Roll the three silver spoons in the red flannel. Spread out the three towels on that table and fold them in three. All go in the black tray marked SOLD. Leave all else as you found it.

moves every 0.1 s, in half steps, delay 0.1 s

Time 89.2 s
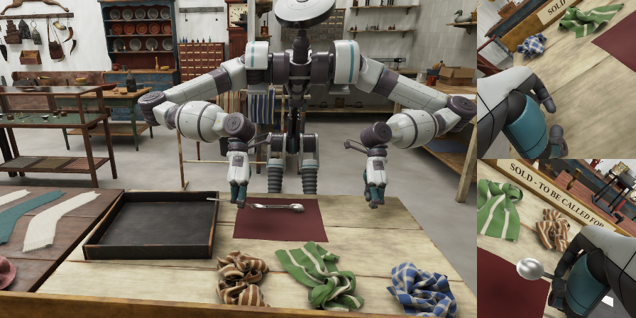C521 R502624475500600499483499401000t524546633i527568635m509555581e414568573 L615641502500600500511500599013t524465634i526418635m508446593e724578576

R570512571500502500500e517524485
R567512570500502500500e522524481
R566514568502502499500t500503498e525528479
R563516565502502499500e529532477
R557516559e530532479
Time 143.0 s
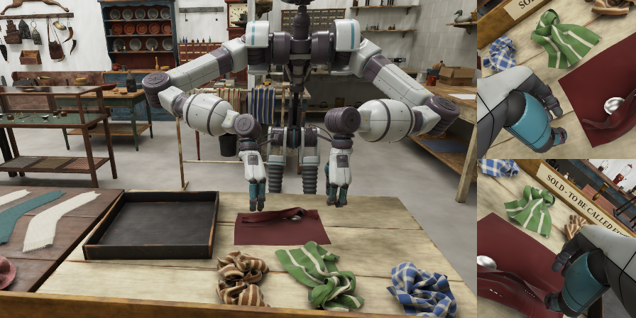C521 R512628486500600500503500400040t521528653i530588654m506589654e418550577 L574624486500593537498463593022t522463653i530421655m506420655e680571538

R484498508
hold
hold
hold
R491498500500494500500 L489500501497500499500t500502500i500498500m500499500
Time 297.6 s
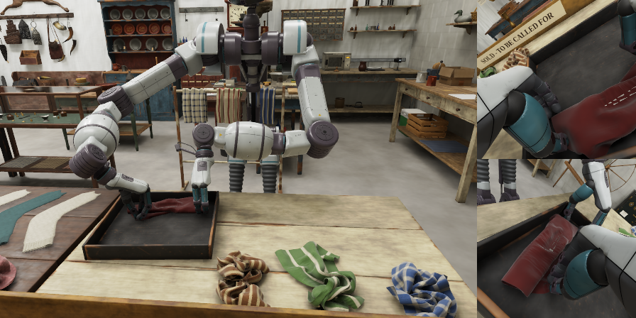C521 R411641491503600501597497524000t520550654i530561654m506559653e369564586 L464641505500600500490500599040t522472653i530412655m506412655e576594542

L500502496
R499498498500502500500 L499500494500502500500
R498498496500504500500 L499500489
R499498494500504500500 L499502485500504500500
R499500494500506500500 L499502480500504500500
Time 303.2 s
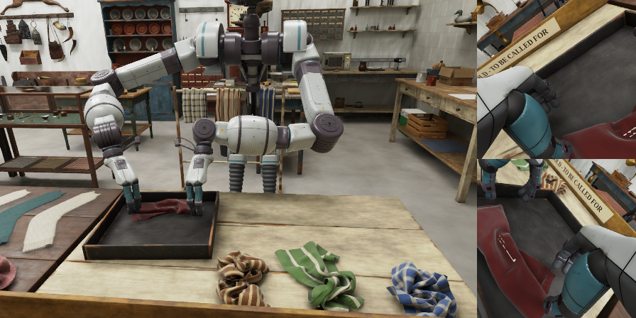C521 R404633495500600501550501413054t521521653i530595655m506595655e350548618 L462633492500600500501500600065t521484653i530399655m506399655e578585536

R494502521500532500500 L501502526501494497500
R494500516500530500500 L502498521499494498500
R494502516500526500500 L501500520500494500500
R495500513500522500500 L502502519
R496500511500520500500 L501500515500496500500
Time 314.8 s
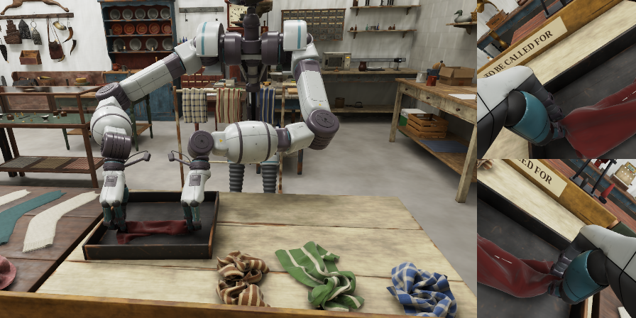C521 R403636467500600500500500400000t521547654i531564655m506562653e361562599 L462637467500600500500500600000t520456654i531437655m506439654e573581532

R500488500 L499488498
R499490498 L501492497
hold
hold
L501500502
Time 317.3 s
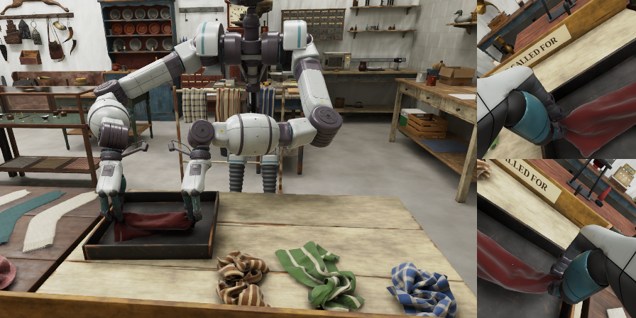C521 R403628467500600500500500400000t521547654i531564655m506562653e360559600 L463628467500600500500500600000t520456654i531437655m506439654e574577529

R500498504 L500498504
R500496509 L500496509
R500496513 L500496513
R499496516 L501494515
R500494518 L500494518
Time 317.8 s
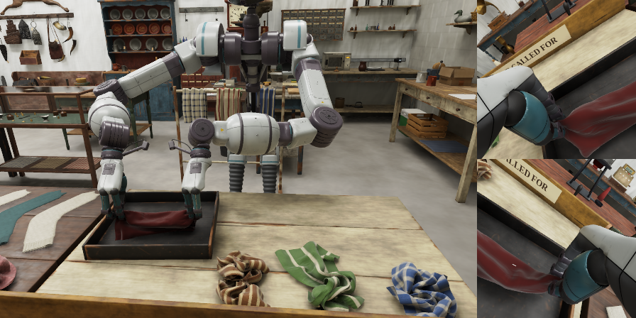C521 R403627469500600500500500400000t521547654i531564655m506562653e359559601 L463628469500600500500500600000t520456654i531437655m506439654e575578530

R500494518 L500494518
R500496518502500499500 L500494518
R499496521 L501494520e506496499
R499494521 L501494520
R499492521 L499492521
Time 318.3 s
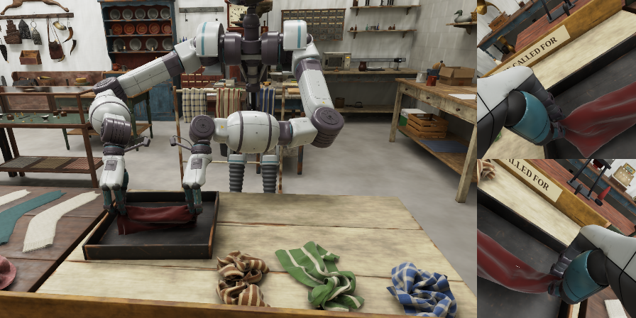C521 R403626474500600500500500400000t521547654i531564655m506562653e357557605 L463626474500600500500500600000t520456654i531437655m506439654e576578530

R502494521 L500496522
R502494521 L502494521
R499494521e489484514 L501492520
R501494520 L501492520
R500494518 L500494518
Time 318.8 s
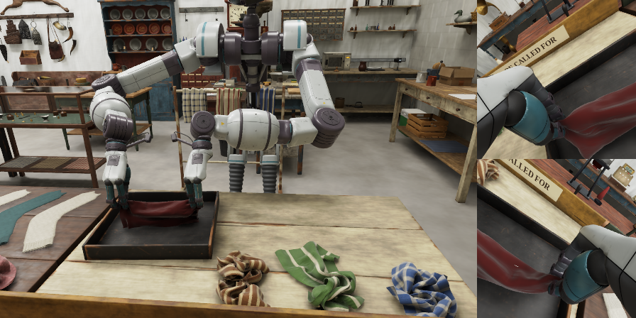C521 R403624480500600500500500400000t521547654i531564655m506562653e354554609 L463624480500600500500500600000t520456654i531437655m506439654e577579531

R500494518 L500496518
R499494516 L499494516
R500496513 L500494513
R499498512 L499496512
R500498509 L500498509
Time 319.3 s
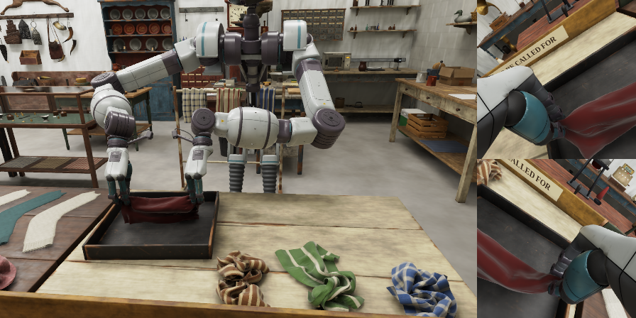C521 R403623485500600500500500400000t521547654i531564655m506562653e352552613 L463623484500600500500500600000t520456654i531437655m506439654e577580531

R500498504 L501498506
L501498502
hold
hold
hold
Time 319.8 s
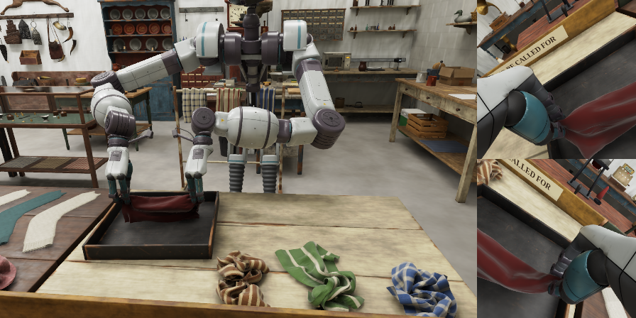C521 R403623485500600500500500400000t521547654i531564655m506562653e352551614 L463623485500600500500500600000t520456654i531437655m506439654e578580532

hold
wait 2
R501502506 L501502506
R499506512 L499506512e504500500
R499510516 L499510516
R500510518 L500510518
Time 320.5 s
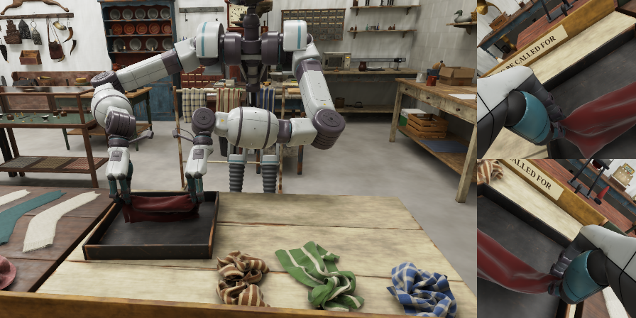C521 R403623487500600500500500400000t521547654i531564655m506562653e352551615 L463623486500600500500500600000t520456654i531437655m506439654e578580532

R500512518 L501512520
R501512520 L501512520
R501512520 L501512520
R501512520 L501512520
R501512520 L501512520
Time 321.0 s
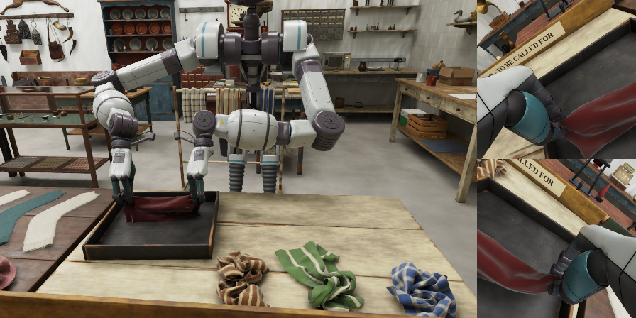C521 R403626491500600500500500400000t521547654i531564655m506562653e351550618 L463626491500600500500500600000t520456654i531437655m506439654e578583533

R500512518 L501512520
R499510516 L500512518
R499512516 L499512516
R499512516 L499512516e502502504
R501512515 L500512518
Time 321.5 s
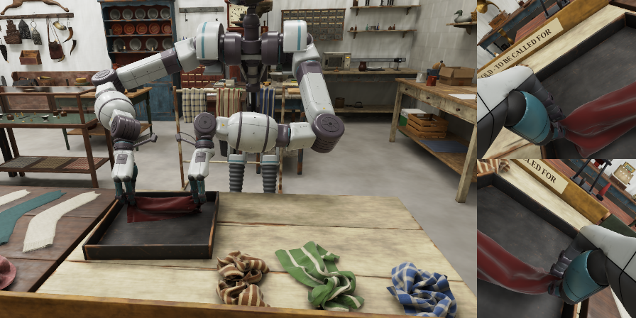C521 R403630496500600500500500400000t521547654i531564655m506562653e350549622 L464630496500600500500500600000t520456654i531437655m506439654e579585536

R501510515 L499512516
R502512517 L499514516
R501510515 L500512513
R500508513 L500510513
R498508510 L501510511
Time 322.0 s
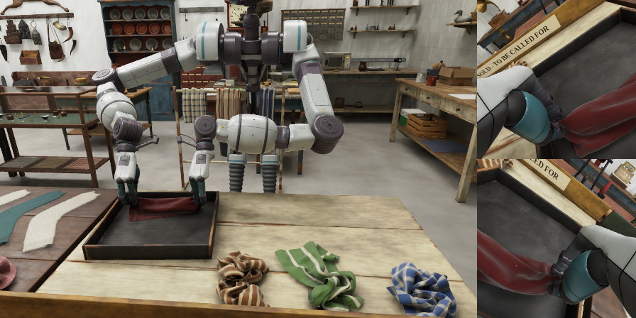C521 R403633501500600500500500400000t521547654i531564655m506562653e349549624 L463633501500600500500500600000t520456654i531437655m506439654e579587537

R499506507 L500506509
R500504504 L500504504
hold
hold
hold
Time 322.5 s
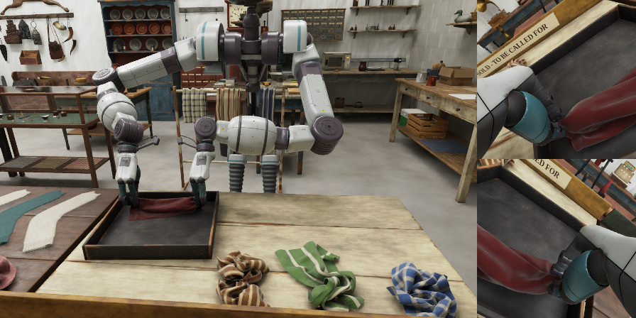C521 R403634502500600500500500400000t521547654i531564655m506562653e349548625 L463635502500600500500500600000t520456654i531437655m506439654e579588538

R499492498 L501492497
R499484494 L499484494
R500476491 L500476491
R502476490 L500474491e500484487
R499472489 L501470488
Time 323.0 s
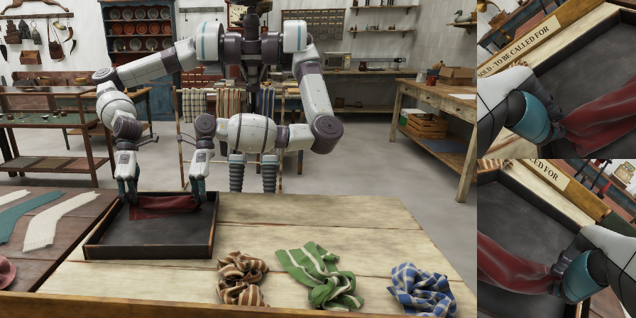C521 R403631501500600500500500400000t521547654i531564655m506562653e349548625 L463631501500600500500500600000t520456654i531437655m506439654e579587537

R499470489 L501468488
R501468488 L500468487
R500468487 L500468487
R499470485 L500470487
R499472485 L499472485
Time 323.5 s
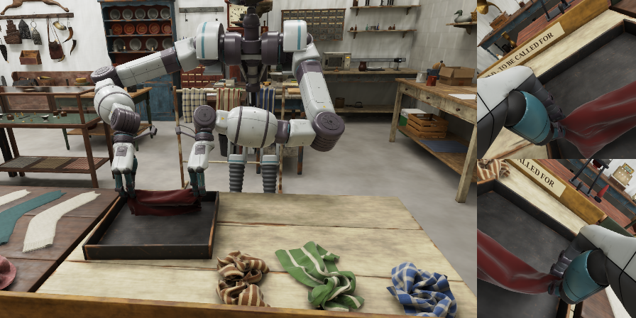C521 R403623498500600500500500400000t521547654i531564655m506562653e348546624 L463623498500600500500500600000t520456654i531437655m506439654e579583534

R501476484e500492487 L500474482
R500478482 L500476482
R499480480 L500480482e501482488
R499482480 L501482479
R499484476 L501482475
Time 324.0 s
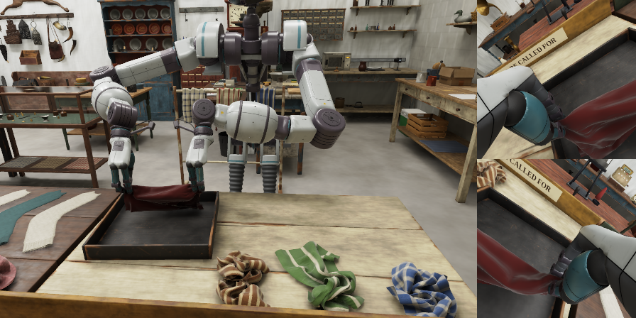C521 R403617493500600500500500400000t521547654i531564655m506562653e349545620 L463616493500600500500500600000t520456654i531437655m506439654e578580531

R499486471 L499486471
R500484469 L499486467
R499484467 L501484466
R501486466 L501484466
R501488466 L501486466
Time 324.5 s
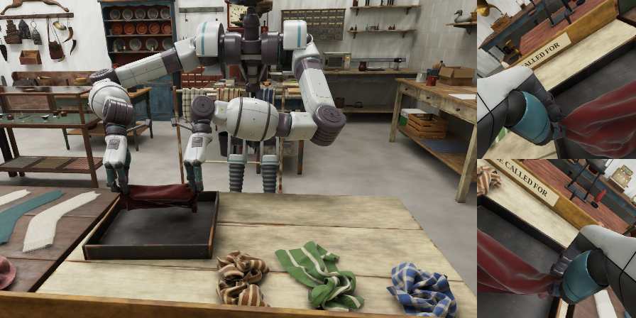C521 R403612485500600500500500400000t521547654i531564655m506562653e351547614 L463612484500600501500499600000t520456654i531437655m506439654e577576529

R499488467 L501488466e499482489
R500488469 L502488468
R499490471498500501500 L501488470
R501492475 L500490473
R500492478 L498492479
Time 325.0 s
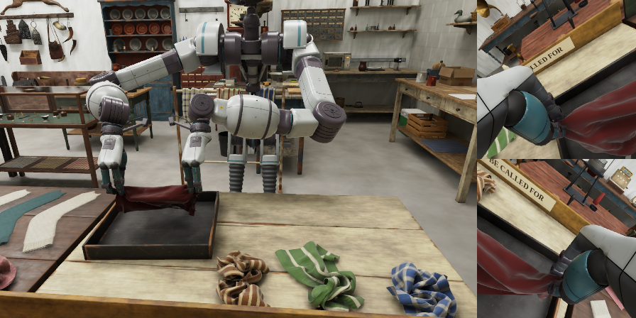C521 R403610476500600500500500400000t521547654i531564655m506562653e353550607 L463609476500600501500499600000t520456654i531437655m506439654e576572527

R500492482 L501494484
R500496491 L500496491
hold
hold
L501500502
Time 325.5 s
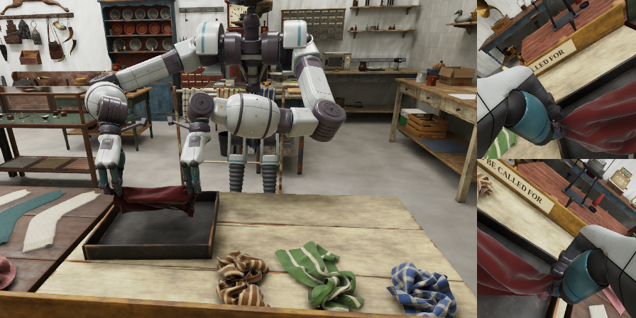C521 R403608473500600500500500400000t521547654i531564655m506562653e355551604 L463608473500600500500500600000t520456654i531437655m506439654e575571526

R500500500
hold
hold
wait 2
R500504500 L500504500
R500508500 L500508500
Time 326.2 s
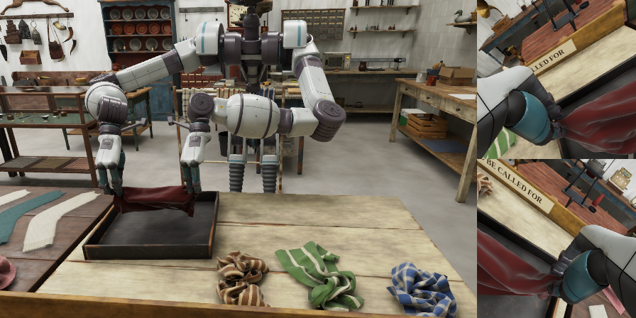C521 R403608473500600500500500400000t521547654i531564655m506562653e355551604 L463608473500600500500500600000t520456654i531437655m506439654e575571526

R500512500 L500512500
R500512500 L500512500
R500514500 L500514500
R498516501 L500516500
R498516501 L500516500
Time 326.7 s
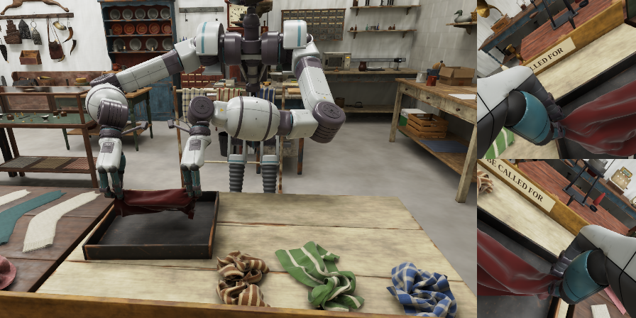C521 R403611473500600500500500400000t521547654i531564655m506562653e355552604 L463611473500600500500500600000t520456654i531437655m506439654e575573527

R500516500 L500516500
R500518500 L500518500e504502500
R500520500 L500518500
R501518502 L502516499
R500516500 L500516500
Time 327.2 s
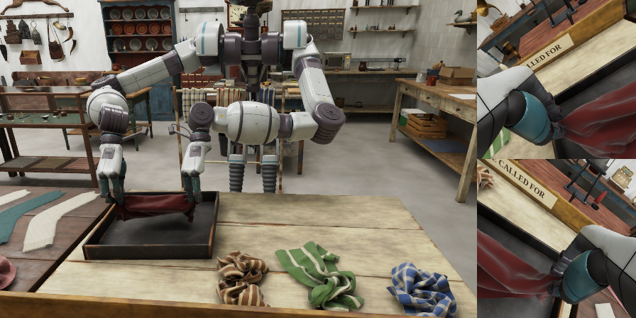C521 R403617473500600500500500400000t521547654i531564655m506562653e356554605 L463616473500600500500500600000t520456654i531437655m506439654e576574528

R500516500e501498497 L501518502
R500516500 L501516502
R500512500 L500514500
R501514502 L500514500
R500510500 L500510500
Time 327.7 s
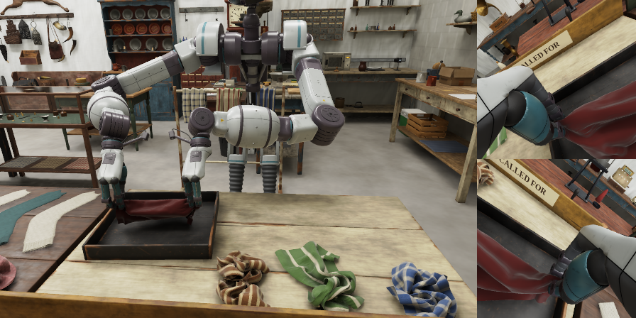C521 R403621473500600500500500400000t521547654i531564655m506562653e356555604 L463621473500600500500500600000t520456654i531437655m506439654e576576529

R500506500 L500506500
hold
R500502500
hold
hold
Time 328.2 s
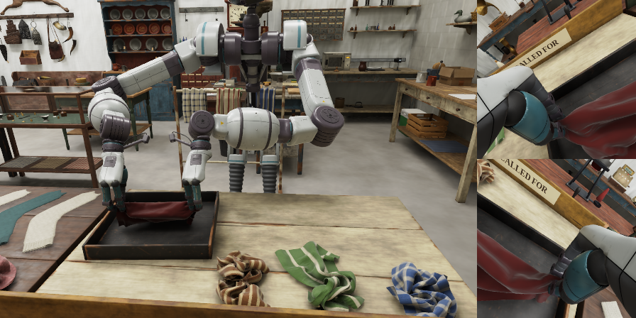C521 R403623473500600500500500400000t521547654i531564655m506562653e356555604 L463622473500600500500500600000t520456654i531437655m506439654e576577529

hold
hold
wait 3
R502496499 L502496499
R504492498 L504494498
R504490498 L505492497
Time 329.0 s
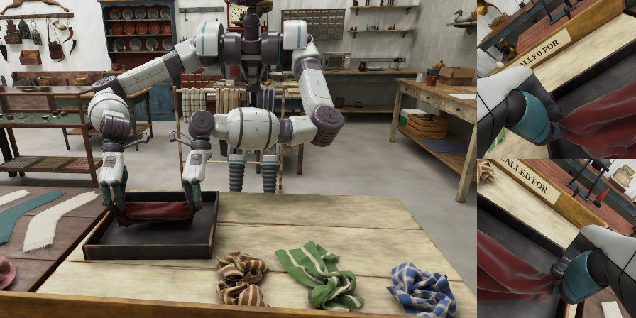C521 R403623473500600500500500400000t521547654i531564655m506562653e356555604 L463622473500600500500500600000t520456654i531437655m506439654e576577529

R504490498 L505490497
R505490497 L505488497
R505488497 L505488497
R505488497 L505488497
R505486497 L505486497
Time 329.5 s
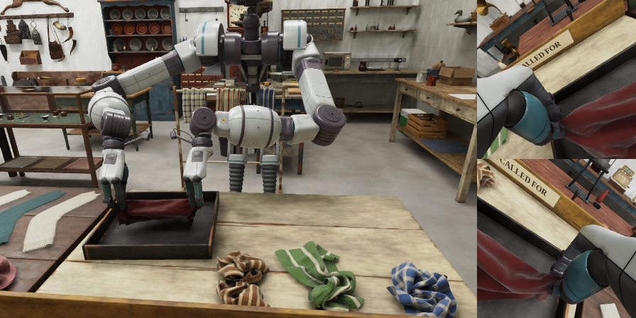C521 R404620473500600500500500400000t521547654i531564655m506562653e357555604 L465620472500600500500500600000t520456654i531437655m506439654e577576529

R507486497 L505486497
R507486497 L507486497
R505486497 L507484497
R505484497 L507484497
R506484495 L505486497e508488494
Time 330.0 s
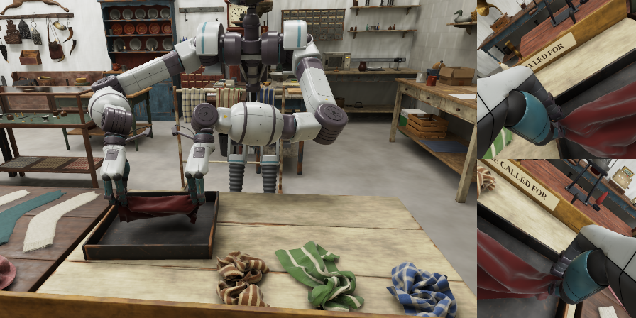C521 R406616472500600500500500400000t521547654i531564655m506562653e357554602 L466616471500600500500500600000t520456654i531437655m506439654e578574528

R506484495 L505486497
R505486497 L506484495
R505486497 L506484495
R505486497 L505486497
R505486497 L505488497
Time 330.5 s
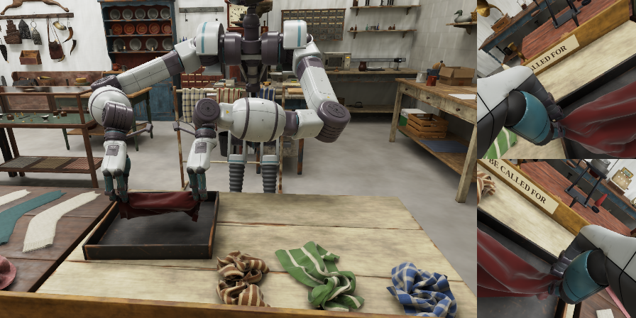C521 R407612471500600500500500400000t521547654i531564655m506562653e357554601 L468612470500600500500500600000t520456654i531437655m506439654e580572527

R505488497 L505488497
R505488497 L505488497
R505490497 L505490497
R505490497 L505490497
R504492498 L504492498
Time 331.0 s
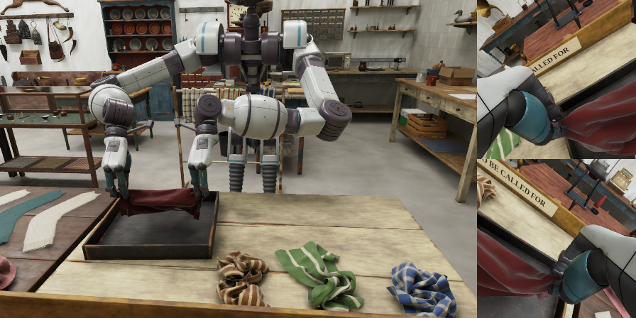C521 R409609470500600500500500400000t521547654i531564655m506562653e357553600 L469609469500600500500500600000t520456654i531437655m506439654e581571526

R504492498 L502492499
hold
hold
hold
hold
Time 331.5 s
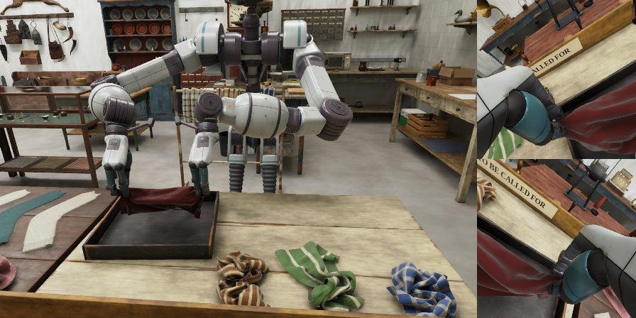C521 R410608470500600500500500400000t521547654i531564655m506562653e358553599 L470607469500600500500500600000t520456654i531437655m506439654e581570526

hold
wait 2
R498502505 L499502507
R497504512 L497504512
R495506518 L497508517
R494506519 L496508520
